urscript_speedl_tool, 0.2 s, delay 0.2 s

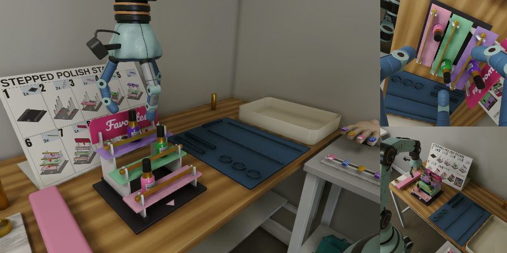R -98 149 441, -1 100 1, -58 -1 81, 79, tips 0 -48 147, 41 23 147, -41 24 146. Base. Camera 393, 0 40 92, 100 -1 0

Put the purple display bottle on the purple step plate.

speedl(in_tool([0.003, -0.025, 0.001, -0.02, 0.00, 0.04]), a=5)
rq_move(112)
set_thumb([0.000, 0.000, 0.000])
set_index([0.000, 0.000, 0.000])
set_middle([0.000, 0.000, 0.000])
set_base([0.000, 0.000, 0.00])
